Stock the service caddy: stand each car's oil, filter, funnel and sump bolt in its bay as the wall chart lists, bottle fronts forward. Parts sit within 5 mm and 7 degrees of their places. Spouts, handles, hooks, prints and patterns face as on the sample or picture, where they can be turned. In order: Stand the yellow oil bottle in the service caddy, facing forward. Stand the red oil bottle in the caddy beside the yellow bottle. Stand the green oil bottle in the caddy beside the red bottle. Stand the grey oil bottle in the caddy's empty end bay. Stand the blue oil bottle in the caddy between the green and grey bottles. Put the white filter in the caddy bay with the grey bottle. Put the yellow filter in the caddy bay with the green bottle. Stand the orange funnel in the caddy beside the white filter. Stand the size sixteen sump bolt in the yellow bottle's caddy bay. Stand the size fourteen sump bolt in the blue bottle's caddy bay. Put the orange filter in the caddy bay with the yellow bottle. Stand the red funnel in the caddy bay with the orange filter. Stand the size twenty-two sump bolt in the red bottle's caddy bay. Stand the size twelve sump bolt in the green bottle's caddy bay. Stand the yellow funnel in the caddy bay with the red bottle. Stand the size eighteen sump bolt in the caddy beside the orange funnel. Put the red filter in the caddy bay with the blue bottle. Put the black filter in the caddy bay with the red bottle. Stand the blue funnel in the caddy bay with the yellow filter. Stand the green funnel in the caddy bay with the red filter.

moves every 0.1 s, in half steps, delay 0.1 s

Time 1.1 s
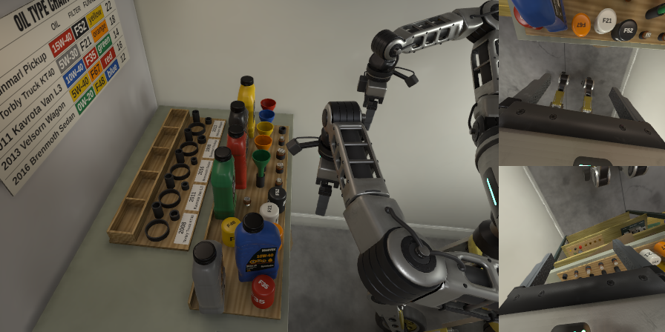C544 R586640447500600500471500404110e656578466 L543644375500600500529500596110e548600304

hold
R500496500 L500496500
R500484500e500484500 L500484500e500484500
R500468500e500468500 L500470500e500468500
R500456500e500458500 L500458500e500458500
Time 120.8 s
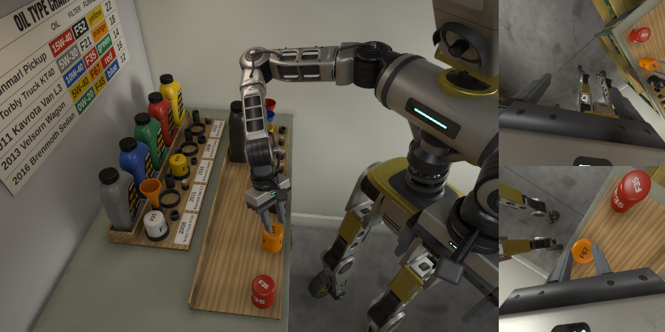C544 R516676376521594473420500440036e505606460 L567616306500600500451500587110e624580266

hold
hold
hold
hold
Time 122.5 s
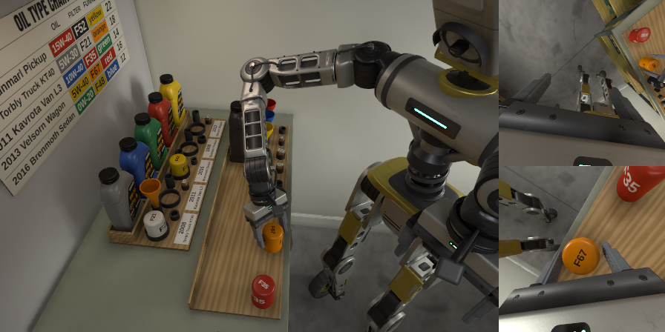C544 R515691376520594472420500440073e506612458 L567616306500600500451500587110e624580266

R500500500500500500460
R500500500500500500460
R500500500500500500460
R500500500500500500490
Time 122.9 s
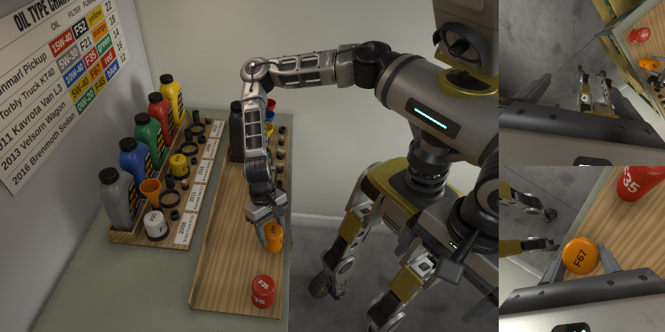C544 R515691376520594472420500440055e506612458 L567616306500600500451500587110e624580266

R500494500500500500490
R499486502500500500490e497486503
R493472509500508500500
R487456523500520500500
R475444543500534500500
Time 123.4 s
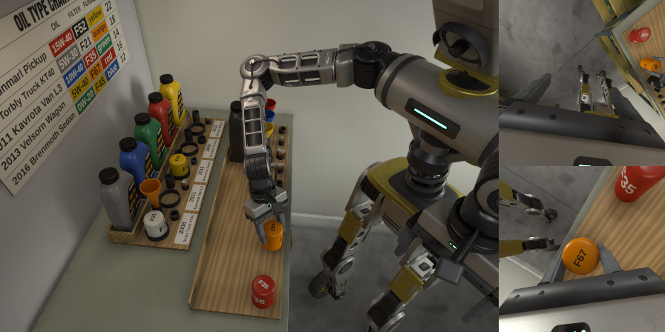C544 R515688377520594472418500442055e506610459 L567616306500600500451500587110e624580266

R465440563500548500500
R459440571501556498500
R455444577501560498500
R454448580500560500500
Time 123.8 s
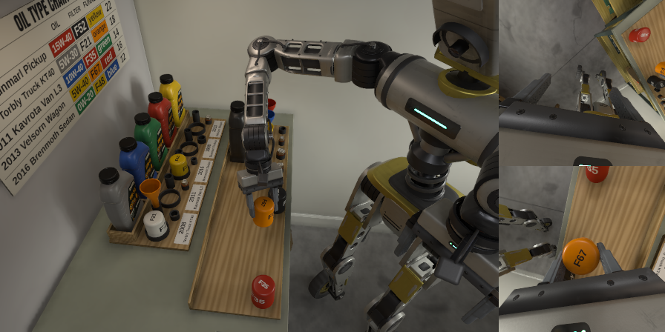C544 R507675389509594467404500473055e513603476 L567616306500600500451500587110e624580266

R454450582500560500500
R451452584500560500500
R452458586502560501500
R452462588502560501500
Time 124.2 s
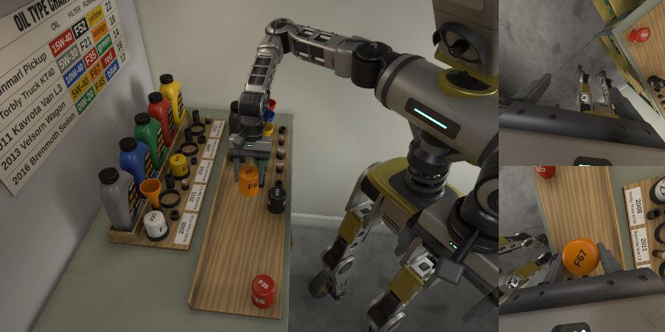C544 R497664408493594466402500520055e526596492 L567616306500600500451500587110e624580266

R451464592500560500500
R450470594500560500500
R450476594500560500500
R450482596500560500500e538496521
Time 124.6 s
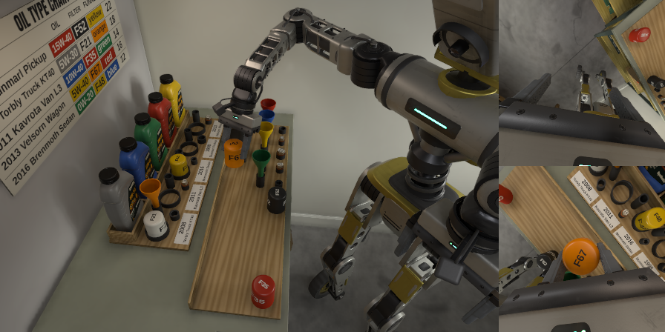C544 R486656429479594473422500562055e539593502 L567616306500600500451500587110e624580266

R449486598500560500500e529500515
R449492598502560501500e521502512
R451500598502560501500
R451508598500560500500
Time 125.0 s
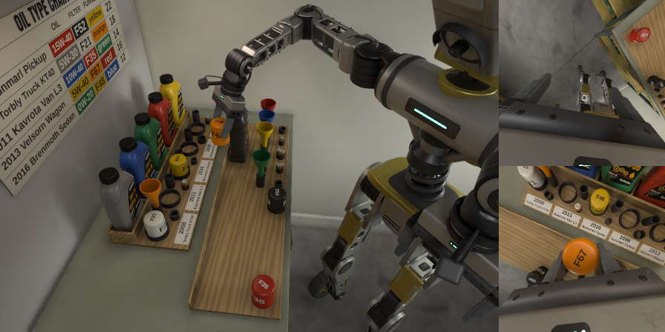C544 R474653453468594488464500593055e547592505 L567616306500600500451500587110e624580266

R453516599500560500500
R454522597502560501500
R456528596502560501500
R457536592500560500500
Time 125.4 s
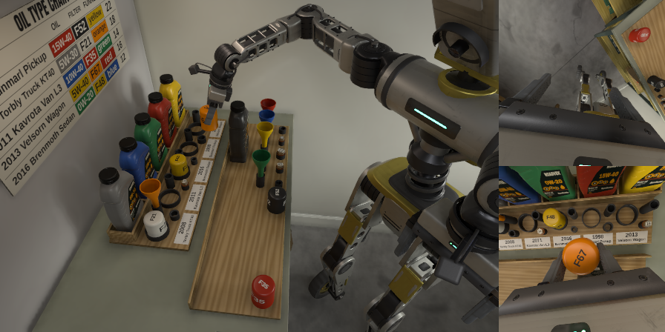C544 R463657475466594503510500600055e545592504 L567616306500600500451500587110e624580266

R460546590500560500500
R461552585502560501500
R462556581502560501500
R468562576502558501500
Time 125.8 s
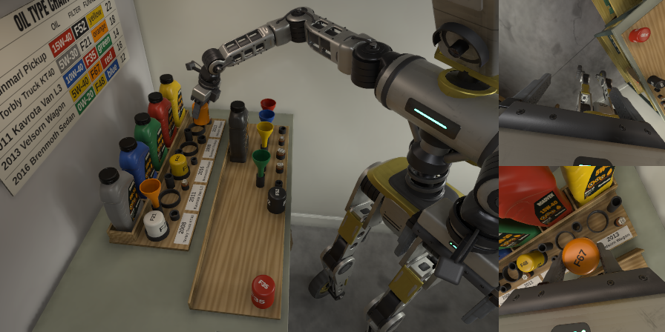C544 R456666493470594516549500587055e539593501 L567616306500600500451500587110e624580266

R470564570502556501500
R476554555500546500500
R484538535500532500500
R491522518502518501500
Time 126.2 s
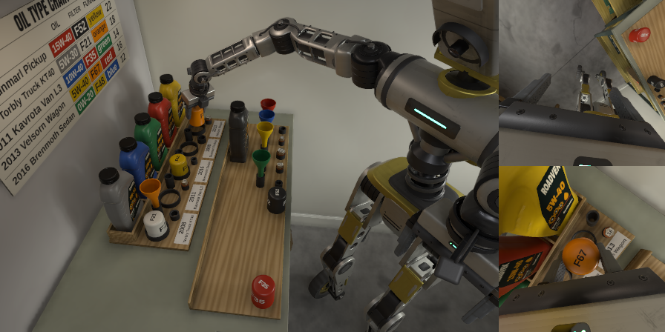C544 R449679508480594527580500560055e527599493 L567616306500600500451500587110e624580266

hold
hold
hold
hold
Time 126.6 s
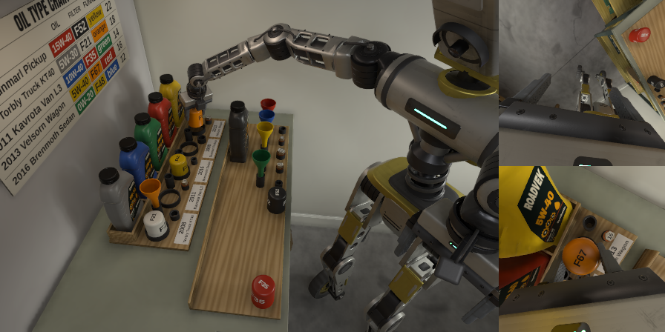C544 R448682511482594529585500553055e524601490 L567616306500600500451500587110e624580266

R501506498
R501516496498500501500e493500496
R501528496
R501530498
R501528498
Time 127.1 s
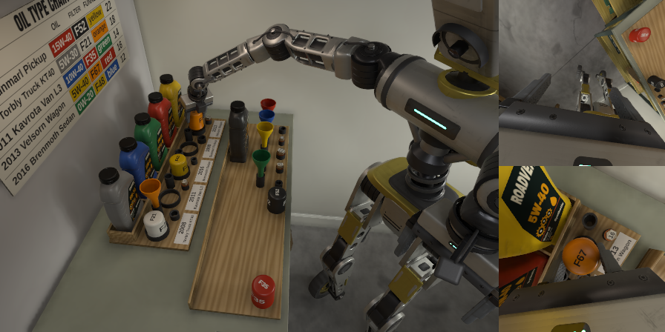C544 R448686510481594528585501553055e523601489 L567616306500600500451500587110e624580266

R500520500
R500510500
hold
hold
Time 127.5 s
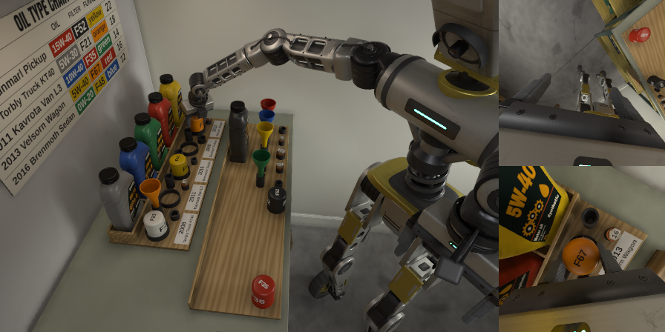C544 R448690510482594528585501553055e521604487 L567616306500600500451500587110e624580266

R500502500500500500517
hold
hold
hold
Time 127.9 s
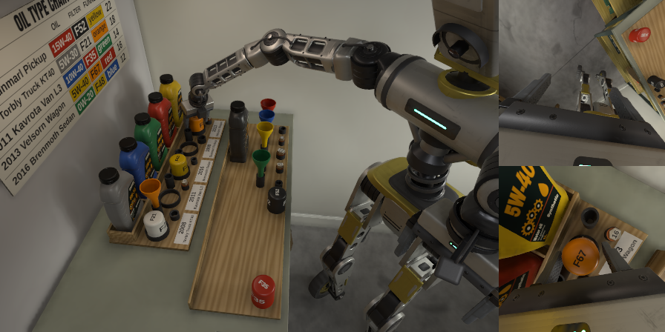C544 R448690510482594528585501553072e521604487 L567616306500600500451500587110e624580266

R500498500
R500490500
R500480500
R500464500
R500452500
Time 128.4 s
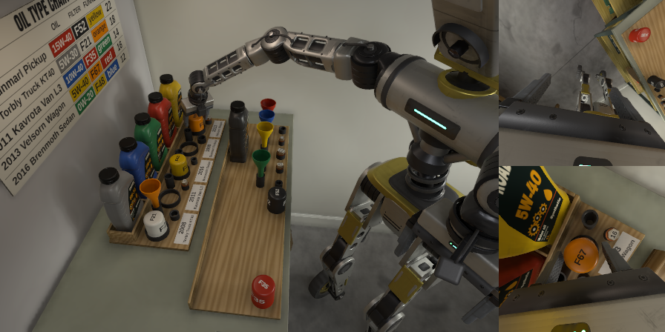C544 R448687510482594528585501553072e522603488 L567616306500600500451500587110e624580266

R504442499501502498500
R511438499502506499500
R531442501504512499500
R556446501506520500500
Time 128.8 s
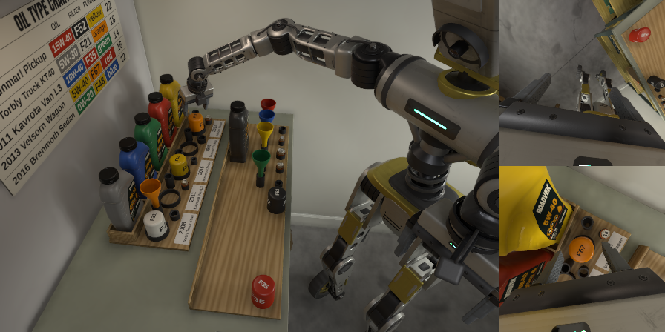C544 R452673510483594531587499549072e529597495 L567616306500600500451500587110e624580266

R580456502511526499500
R598466501513530498500
R606470499513532499500
R610474500515530500500
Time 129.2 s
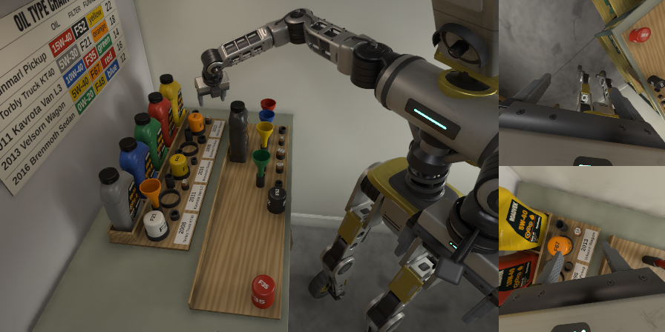C544 R469665510490591541595496532072e539594502 L567616306500600500451500587110e624580266

R610478500515530500500
R610482500515530500500e566490523
R612486501516528502500e567494519
R612490501516528502500
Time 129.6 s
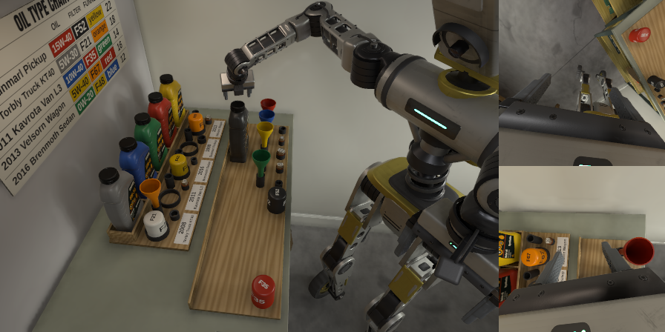C544 R496659510500584554600496507072e559591509 L567616306500600500451500587110e624579266

R608496500516528502500
R598502499516524502500
R575504501512518501500
R548504501506512502500
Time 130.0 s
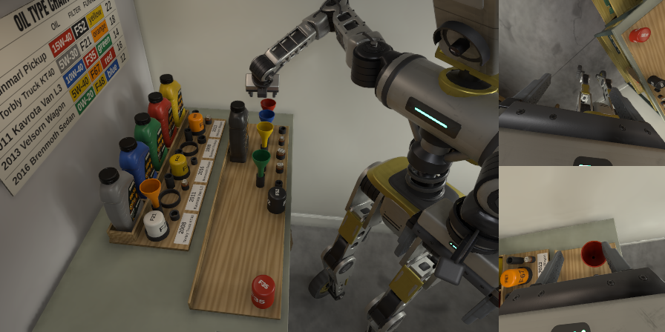C544 R515658510507578562600499490072e567588510 L567616306500600500451500587110e624579266

R523502500504506501500
hold
hold
hold
